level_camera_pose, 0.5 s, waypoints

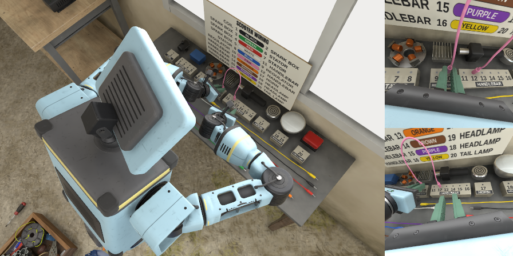R 65 1060 551, 42 64 64, 83 -1 -55, 18. L 30 1130 707, 63 65 44, 56 2 -83, 10. Base. Camera 1189, -9 91 41, 100 10 0
R516765388542564564583499445018 L507783427563565544556502417010 B500500500

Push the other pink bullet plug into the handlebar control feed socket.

L507786427562565544556502417000
